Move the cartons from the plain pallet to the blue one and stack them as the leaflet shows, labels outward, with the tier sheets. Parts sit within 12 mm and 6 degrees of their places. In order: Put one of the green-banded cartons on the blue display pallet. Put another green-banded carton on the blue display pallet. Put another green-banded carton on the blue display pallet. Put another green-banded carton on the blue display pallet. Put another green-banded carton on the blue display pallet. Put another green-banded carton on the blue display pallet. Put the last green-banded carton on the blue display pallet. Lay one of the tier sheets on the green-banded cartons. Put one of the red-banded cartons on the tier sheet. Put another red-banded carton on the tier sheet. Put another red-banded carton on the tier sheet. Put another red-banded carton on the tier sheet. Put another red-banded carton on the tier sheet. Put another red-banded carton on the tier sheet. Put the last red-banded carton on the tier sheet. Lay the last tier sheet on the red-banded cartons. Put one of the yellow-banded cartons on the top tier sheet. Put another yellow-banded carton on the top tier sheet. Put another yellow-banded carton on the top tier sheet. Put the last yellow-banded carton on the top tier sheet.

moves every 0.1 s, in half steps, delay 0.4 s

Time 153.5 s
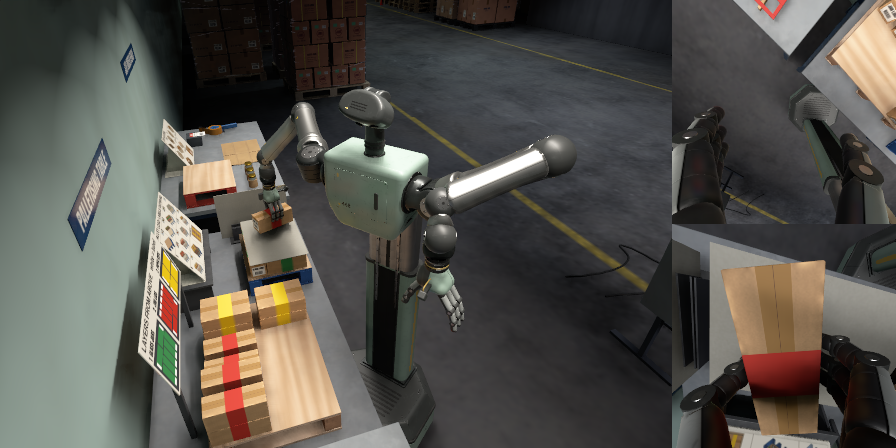C533 R412774695500600500558501418066t500457645i523541647m500541647r477541647e460645679 L552703454500600500420500560126t500576645i523426647m500426647r477426647e620608480

R503496497
hold
R501496499499500499500
R499496501499502499500
R480498517500508500500
R458500535500518500500
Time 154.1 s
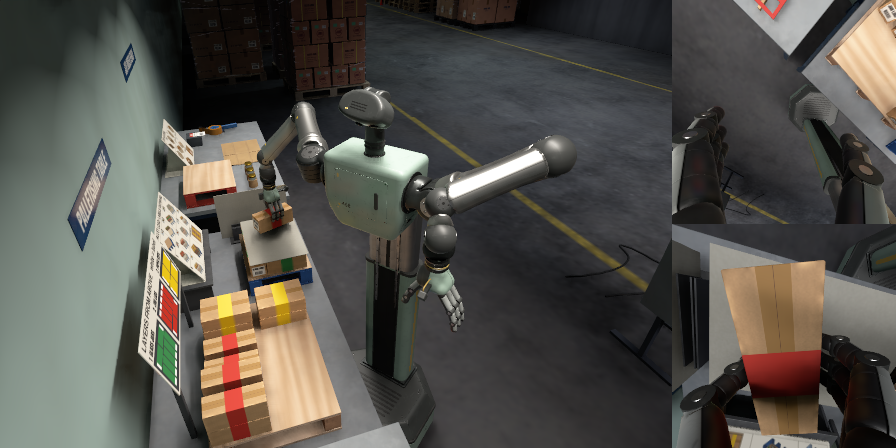C533 R412774695500600501558501418066t500457645i523541647m500541647r477541647e460645679 L552703454500600500420500560126t500576645i523426647m500426647r477426647e620608480

R439502553500526500500
R427504564500530500500
R426506563500530500500
R438510552500526500500
R461518535501518501500
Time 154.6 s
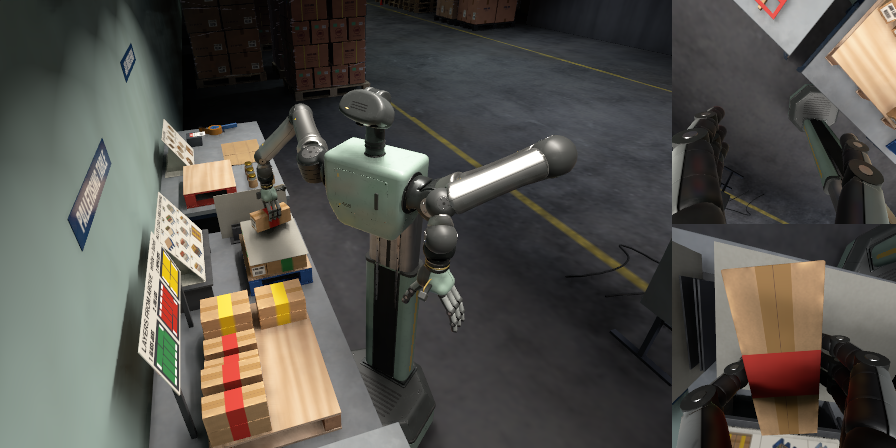C533 R406774700500600500550499413066t500457645i523541647m500541647r477541647e453649678 L553703454500600500420500560126t500576645i523426647m500426647r477426647e621608480

R483524517
R498526506501502501500
R501522501
hold
R500502500
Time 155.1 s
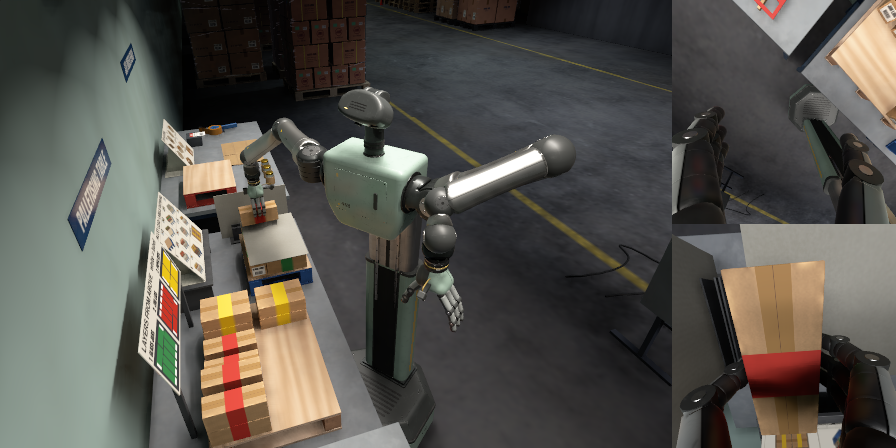C533 R390779713500600499529499404066t500457645i523541647m500541647r477541647e438662674 L552703454500600500420500560126t500576645i523426647m500426647r477426647e621608480

hold
hold
R500498500
hold
hold
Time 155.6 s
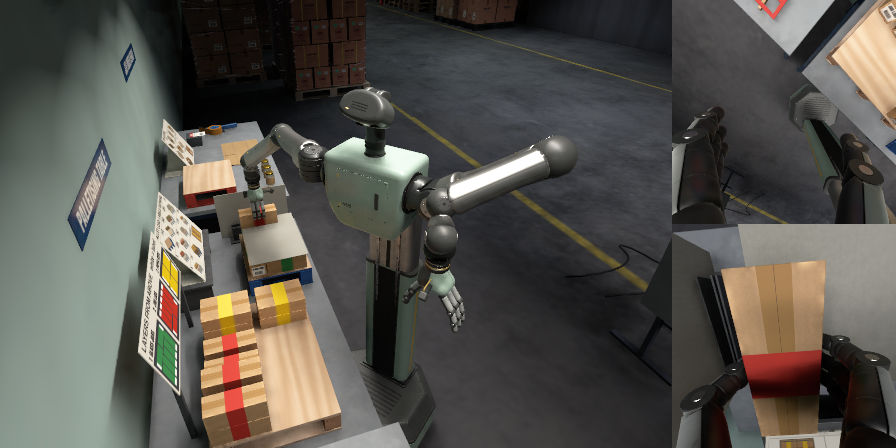C533 R390783714500600499529499404066t500457645i523541647m500541647r477541647e437665673 L553703454500600500420500560126t500576645i523426647m500426647r477426647e621608480

hold
R501496499
hold
hold
hold
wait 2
